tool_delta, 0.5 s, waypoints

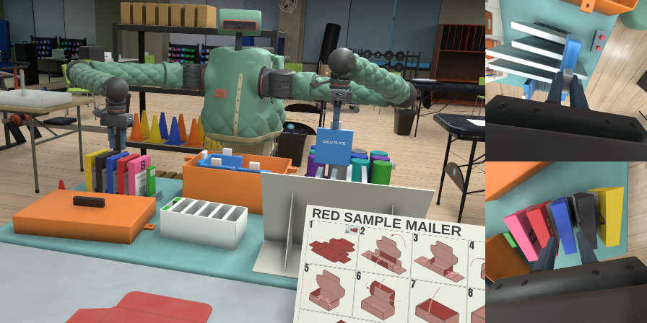R -442 393 1528, 0 100 0, -95 0 32, 36. L 330 259 1437, 1 100 -1, 21 1 98, 14. Camera 586, 1 27 96, 100 -5 0

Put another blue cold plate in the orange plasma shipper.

R500500500 L687575505500500501486
